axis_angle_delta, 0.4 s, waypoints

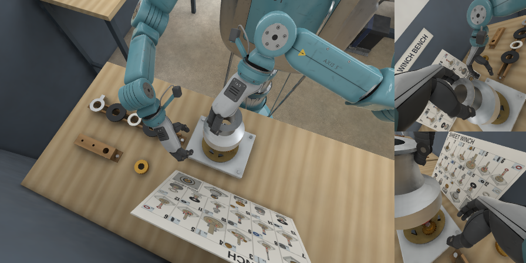R 479 -148 123, -37 32 -87, 86 47 -20, 55, tips 15 12 125, 22 82 126, 5 82 126. L 419 -54 255, -2 6 -100, -94 34 4, 61, tips 15 -6 125, 21 -84 125, 4 -81 124. Base. Camera 643 -20 725, -32 -17 -93, -39 92 -4

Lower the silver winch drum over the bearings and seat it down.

right position: 0.0 0.0 0.0; thumb: 0.0 -0.1 0.0; index: 0.0 0.0 0.0; middle: 0.0 0.0 0.0
left position: 0.0 0.0 -3.7; rotation: -0.64 -0.76 0.15 0.2; gripper: 4.7; thumb: 0.3 -4.5 -1.0; index: -0.1 3.0 -0.5; middle: 0.1 1.5 -0.3
base: 0.0 0.0 0.0
